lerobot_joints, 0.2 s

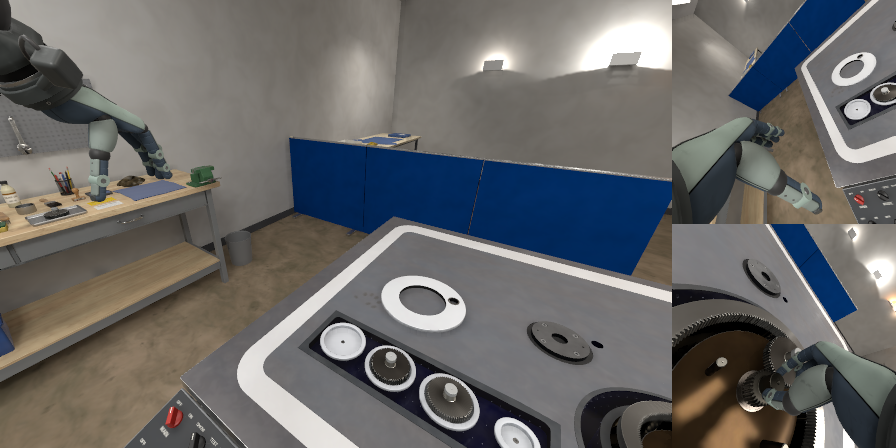R joints 133 47 -17 73 -7 -15 -34, 528 -582 69, 0 0 -100, 97 -25 0, 13, tips 15 22 104, 14 58 106, 5 38 53, -9 36 47. L joints 170 12 -40 49 -82 -68 45, 434 356 538, 0 0 -100, -100 0 0, 81, tips 13 10 103, 18 -89 104, 3 -89 105, -11 -90 102. Torso joints 726. Base. Camera 144 19 643, 88 20 -42, 22 -97 0
{"right_j1.pos": 133.1, "right_j2.pos": 46.9, "right_j3.pos": -17.4, "right_j4.pos": 72.8, "right_j5.pos": -6.6, "right_j6.pos": -15.2, "right_j7.pos": -33.8, "right_grip.pos": 16, "right_thumb_x.pos": 14.5, "right_thumb_y.pos": 22.2, "right_thumb_z.pos": 104.4, "right_index_x.pos": 14.2, "right_index_y.pos": 57.9, "right_index_z.pos": 105.6, "right_middle_x.pos": 5.4, "right_middle_y.pos": 38.0, "right_middle_z.pos": 52.9, "right_ring_x.pos": -8.7, "right_ring_y.pos": 36.4, "right_ring_z.pos": 46.8, "left_j1.pos": 169.9, "left_j2.pos": 11.6, "left_j3.pos": -40.1, "left_j4.pos": 49.0, "left_j5.pos": -82.0, "left_j6.pos": -68.2, "left_j7.pos": 45.1, "left_grip.pos": 100, "left_thumb_x.pos": 12.6, "left_thumb_y.pos": 10.3, "left_thumb_z.pos": 103.3, "left_index_x.pos": 17.7, "left_index_y.pos": -89.0, "left_index_z.pos": 104.3, "left_middle_x.pos": 3.4, "left_middle_y.pos": -89.5, "left_middle_z.pos": 105.3, "left_ring_x.pos": -10.6, "left_ring_y.pos": -90.1, "left_ring_z.pos": 102.1, "t1.pos": 726.2, "forward.pos": 0.0, "left.pos": 0.0, "turn_left.pos": 0.0}

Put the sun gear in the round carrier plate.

{"right_j1.pos": 138.1, "right_j2.pos": 44.4, "right_j3.pos": -19.3, "right_j4.pos": 75.9, "right_j5.pos": -4.9, "right_j6.pos": -16.2, "right_j7.pos": -33.0, "right_grip.pos": 18, "right_thumb_x.pos": 14.4, "right_thumb_y.pos": 20.6, "right_thumb_z.pos": 104.5, "right_index_x.pos": 14.2, "right_index_y.pos": 59.9, "right_index_z.pos": 105.6, "right_middle_x.pos": 5.5, "right_middle_y.pos": 38.0, "right_middle_z.pos": 52.8, "right_ring_x.pos": -8.7, "right_ring_y.pos": 36.5, "right_ring_z.pos": 46.8, "left_j1.pos": 170.0, "left_j2.pos": 11.6, "left_j3.pos": -40.2, "left_j4.pos": 49.1, "left_j5.pos": -82.1, "left_j6.pos": -68.1, "left_j7.pos": 45.1, "left_grip.pos": 100, "left_thumb_x.pos": 12.6, "left_thumb_y.pos": 10.3, "left_thumb_z.pos": 103.3, "left_index_x.pos": 17.7, "left_index_y.pos": -89.0, "left_index_z.pos": 104.3, "left_middle_x.pos": 3.4, "left_middle_y.pos": -89.5, "left_middle_z.pos": 105.3, "left_ring_x.pos": -10.6, "left_ring_y.pos": -90.1, "left_ring_z.pos": 102.1, "t1.pos": 726.2, "forward.pos": 0.0, "left.pos": 0.0, "turn_left.pos": 0.0}
